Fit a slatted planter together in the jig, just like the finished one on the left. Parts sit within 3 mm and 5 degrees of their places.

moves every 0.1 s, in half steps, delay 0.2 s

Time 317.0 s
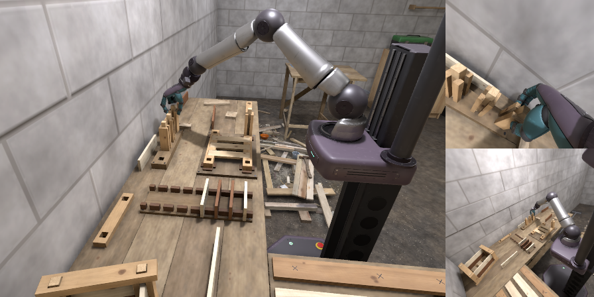C531 R447619530500600500400500509031t515523624i523569625m506569625r491540560l479539554e539525487

R547360461500524500500
R575380441500540500500r500501499l500501499
R597408424500552500500
R613446410500562500500
R622476405500566500500r500501499l500501499
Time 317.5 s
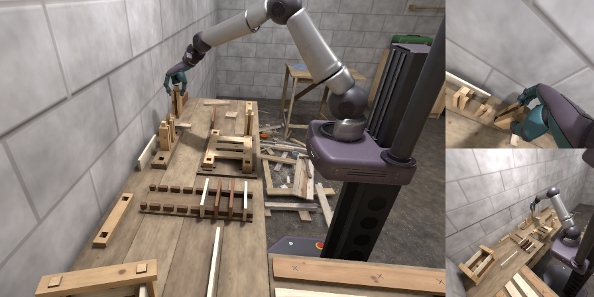C531 R453597525500600500402500520031t515523624i523569625m506569625r490541557l479541552e547511474

R624504404500568500500
R624520404500568500500e566468364
R624532404500568500500e563480372
R624538402500568500500e565488380
R624542404500568498500e563496386
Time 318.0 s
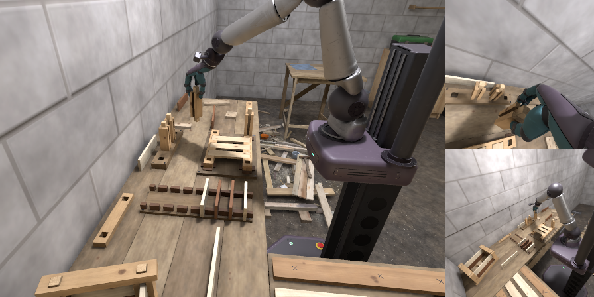C531 R478592505499600500422500563031t515523624i523569625m506569625r490542556l478542551e561497446

R624540404500568498500e560506389
R625540406502570498500e557516383
R625540406502570500500
R625540406502570500500
R623538409502568500500
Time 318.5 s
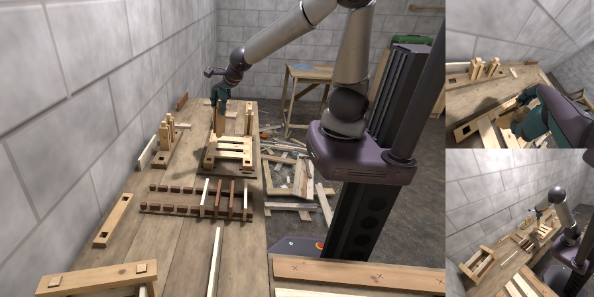C531 R501600486500600499458501591031t515523624i523569625m506569625r490542556l478542551e574496424

R612536416502562498500
R597536428502552498500
R571536446502540498500
R548536465500526498500
R526528482
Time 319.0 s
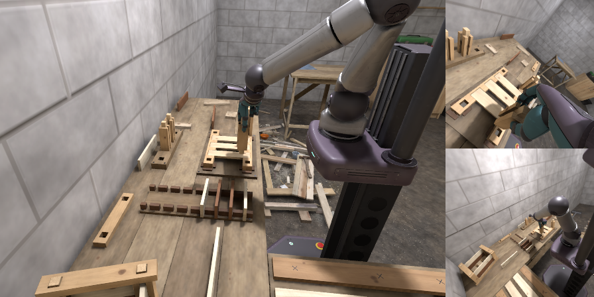C531 R523608469499600500499500600031t515523624i523569625m506569625r490542556l478542551e585502404

R513518492
R506508499500502500500
hold
hold
hold
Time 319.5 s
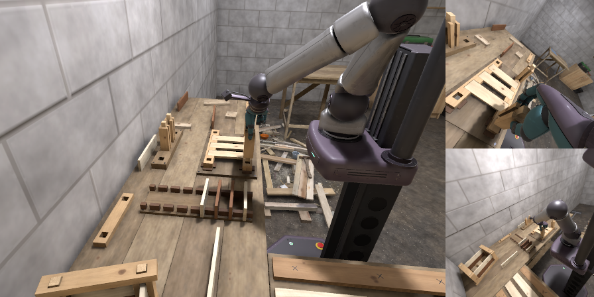C531 R527612466500600500507500600031t515523624i523569625m506569625r490542556l478542551e586506399

hold
hold
R503498504
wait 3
R500500502
R500502502
R500506502498502498500
R500510502
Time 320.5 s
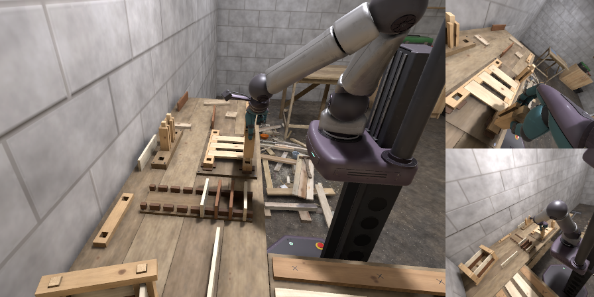C531 R528612466500600500508500600031t515523624i523569625m506569625r490542556l478542551e586506399

R500512502
R502514502
R502514502
R503514504
R503514504
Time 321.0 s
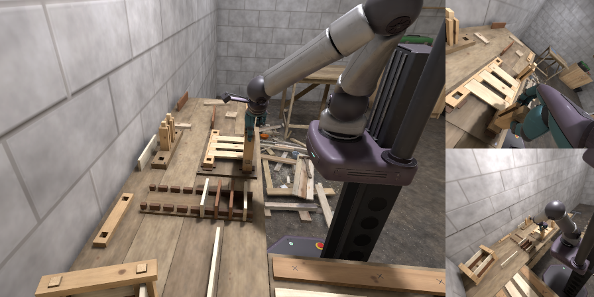C531 R527615466501600500508500600031t515523624i523569625m506569625r490542556l478542551e583507399

R502514502
R502514502
R500512502
R500512502
R502512502
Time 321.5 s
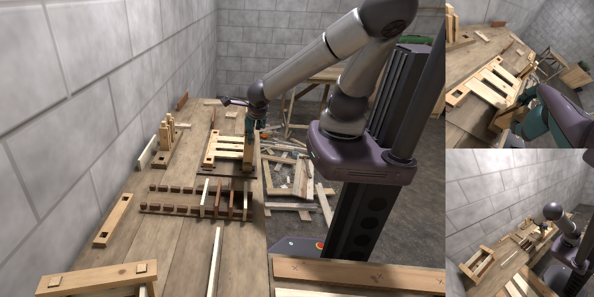C531 R527617466501600500508500600031t515523624i523569625m506569625r490542556l478542551e581508398

R502514502
hold
Rt502517496r500501500
hold
hold
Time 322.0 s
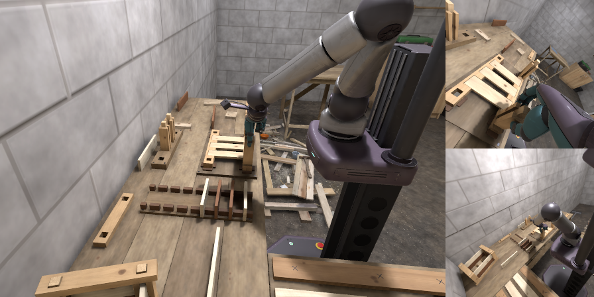C531 R527620466501600500508500600031t515523624i523569625m506569625r490542556l478542551e579509397

Rt501511498i500495500m499494499
Rt500503500i500499500m500499500
R500500502t500498500i500502500m500501500
Rt500497500i500504500m500504500
R500498502t500496500i500505500m500505500
Ri500503500
Rm500503500r500498503l500499503
R502498502i500501500r500499504
Rt500499500r500498506l501498506
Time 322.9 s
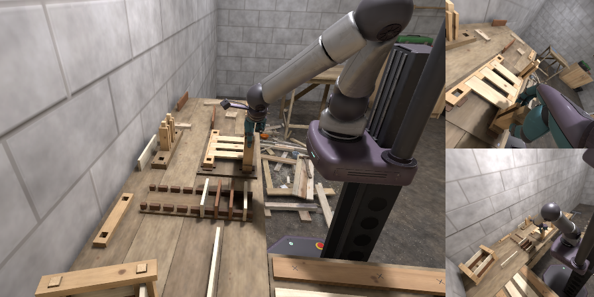C531 R527620466501600500508500600041t515518624i524575625m506575625r490543556l478542551e579509397

Ri500501500r500499503l500499503
R502496502i500501500r500500502l500500503
R502474502r500500502l500500502
R496450503t500499500i500502500m500501500
R471430510500500502500r500500502
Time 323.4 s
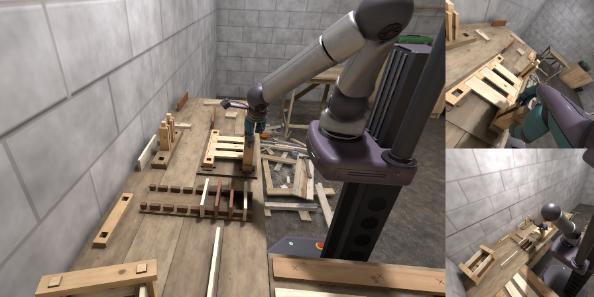C531 R527620466501600500508500600043t515518624i524576625m506576625r490541562l478540556e579509397

R440424522501500504500m500501500r500500502l501500501
R398440536501500506500
R367462546501500506500
R345482551501500506500r500499501l500499501
R338492554501500508500
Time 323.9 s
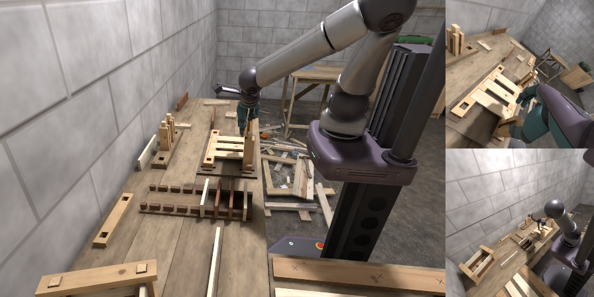C531 R517607469499600500508500600045t515517624i524577625m506577625r490541565l479540559e581506401

R336496555501500508500
R336496557501500508500
R336496555499498508500
R336496555499498510500
R338496554
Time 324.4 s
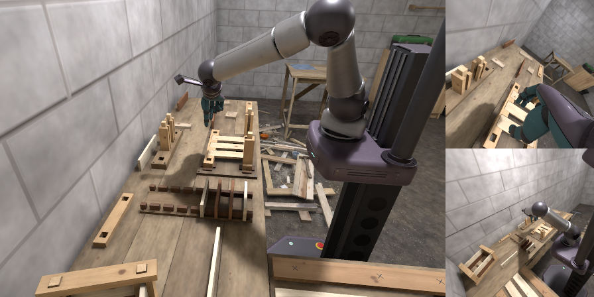C531 R488606478495600501509500600045t515517624i524577625m506577625r490540566l479539560e557514406

R344498553501500510500
R359500547501500508500
R380506540501500508500
R413514530
R446522519
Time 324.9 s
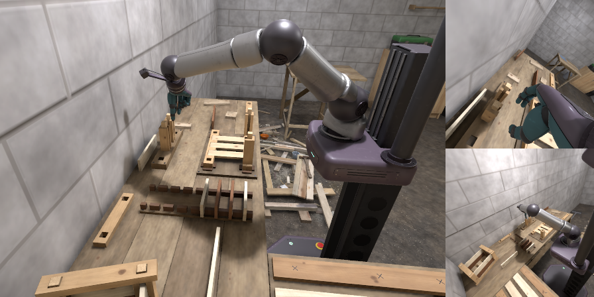C531 R454605489490599501508500600045t515517624i524577625m506577625r490540566l479539560e535527417

R473520512
R491512505
hold
hold
hold
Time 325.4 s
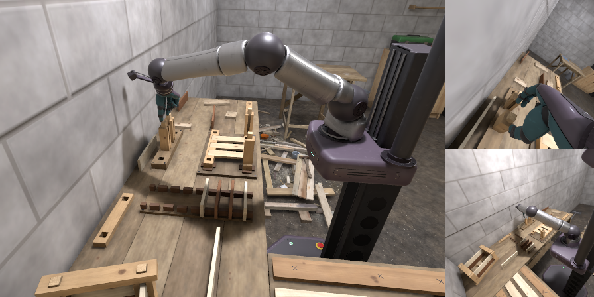C531 R445609492488599501508500600045t515517624i524577625m506577625r490540566l479539560e527535424

R500518502498500502500
R500538502
R500560502
R502568502
R502564502
R504550501t500505500i500496500m500495500
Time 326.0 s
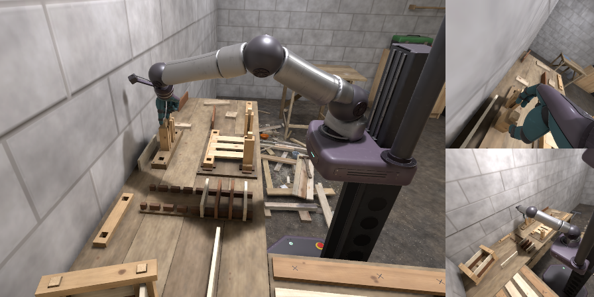C531 R444612492487599501508500600045t515517624i524577625m506577625r490540566l479539560e526537424

R502532502
Rt500505500i500496500m500495500
Rt500504500i500496500m500495500
Rt500504500i500496500m500495500
R502500502t500499500i500496500m500499500
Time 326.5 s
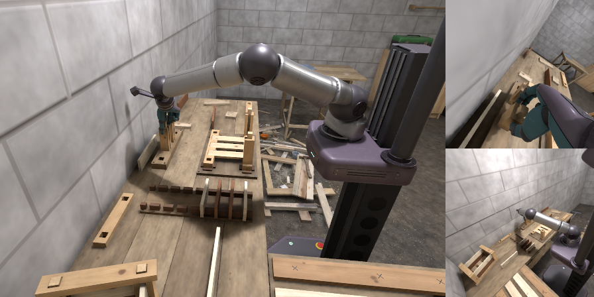C531 R444623492487599501508500600037t515521624i524573625m506572625r490540566l479539560e524541423

Ri500499501m500501500
Rt500508499i500499500m500496499r500500499l500500499
Rt501516497i499496499m500493498r500500497l501500498
Rt502520495i499493498m500491497l501500497
Rt501517496i499492498m500491497r500500497
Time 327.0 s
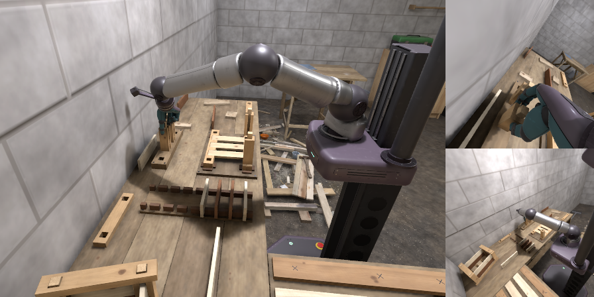C531 R444623492487599501508500600035t515521625i524570626m506571626r490540566l479539560e524541423

R502494502t501517496i499491498m500489497r500500497l501500497
R502476502r500500497
R506454501r500500497l500500498
R523428491r500500497l500500498
R550414479
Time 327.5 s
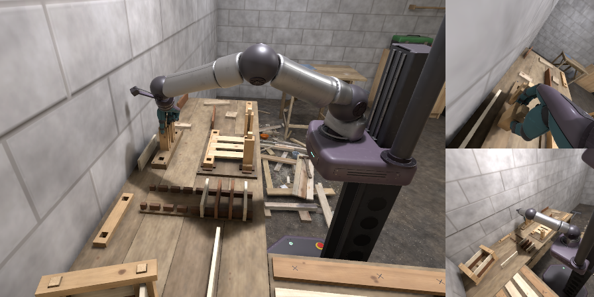C531 R444623492487599501508500600031t515524624i524570625m507570626r491540561l480539555e524541423

R583426460t501518495r499501498l500501498
R614448446
R633476436
R640492431r500501499l500501499
R640500433
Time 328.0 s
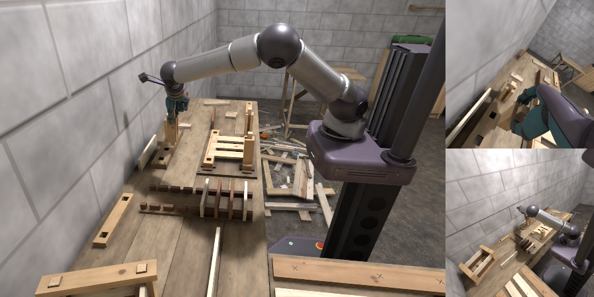C531 R457609486487599501508500600031t515524624i524570625m507570626r490540558l479540552e534529417

R635504435
R620506445r500501499l500501499
R601510454
R572518466
R548522479m499490496r500501499
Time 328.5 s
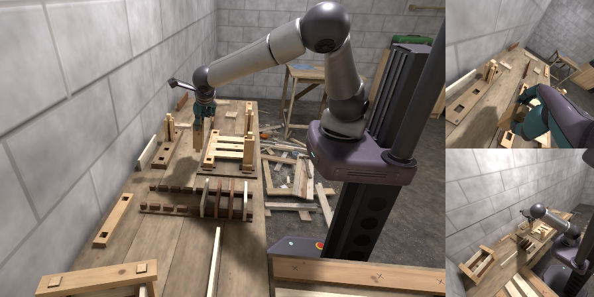C531 R482609473487599501508500600031t515524624i524570625m507570626r490542556l478541551e554517404

R525518491
hold
hold
hold
hold
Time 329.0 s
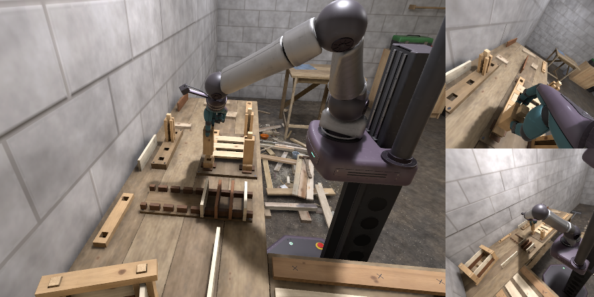C531 R490612469487599501508500600031t515524624i524570625m506569625r490543556l478542551e561516400

R502502500500500498500
R502506500500498498500
R502510500
R502512500500498498500
R504512499
R502512502
R502512502
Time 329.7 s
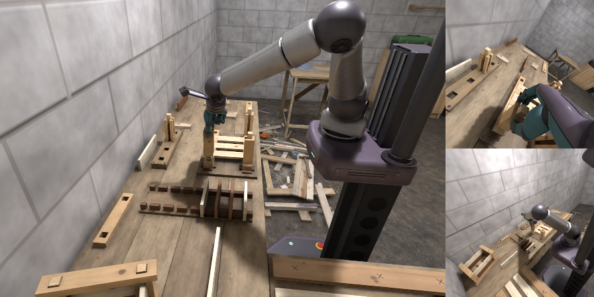C531 R490613469488599501507500600031t515524624i524570625m506569625r490543556l478542551e560516400

R502514502
R502514502
R502514502
R502512502
R502512502
